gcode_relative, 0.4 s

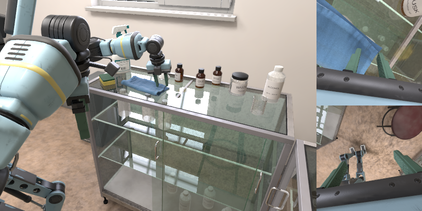R 360 -319 1149, 0 1 -100, 0 -100 -1, 110. L 713 155 993, 20 8 -98, 88 -46 14, 38. Camera 406 -809 1453, 25 83 -50, 96 -28 0

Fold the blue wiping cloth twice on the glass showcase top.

T2 G91 G1 X1.3 Y-6.7 Z-3.5 A4.8 B3.7 C-16.4 S38.0
